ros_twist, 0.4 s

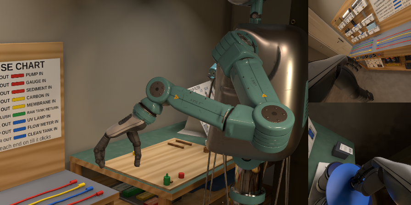R 246 -671 217, 0 0 -100, -72 -69 0, 9, tips 10 34 123, 23 57 124, 6 61 125. L 247 499 279, 0 1 -100, -87 -50 0, 77, tips 15 -1 124, 24 -93 126, 7 -93 126. Base. Camera -259 1374 658, 42 -89 -21, -90 -43 3

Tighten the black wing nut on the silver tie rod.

right_twist: {linear: {x: -0.001, y: -0.001, z: 0.001}, angular: {x: 0.01, y: 0.01, z: -0.48}}
right_gripper: {position: 0.000}
right_thumb: {thumb_x: 0.007, thumb_y: 0.009, thumb_z: -0.005}
right_index: {index_x: 0.000, index_y: -0.002, index_z: -0.001}
right_middle: {middle_x: 0.000, middle_y: -0.008, middle_z: -0.006}
left_twist: {linear: {x: 0.000, y: 0.000, z: 0.000}, angular: {x: 0.00, y: 0.00, z: 0.00}}
left_gripper: {position: 0.077}
left_thumb: {thumb_x: 0.000, thumb_y: 0.000, thumb_z: 0.000}
left_index: {index_x: 0.000, index_y: 0.000, index_z: 0.000}
left_middle: {middle_x: 0.000, middle_y: 0.000, middle_z: 0.000}
cmd_vel: {linear: {x: 0.000, y: 0.000}, angular: {z: 0.000}}
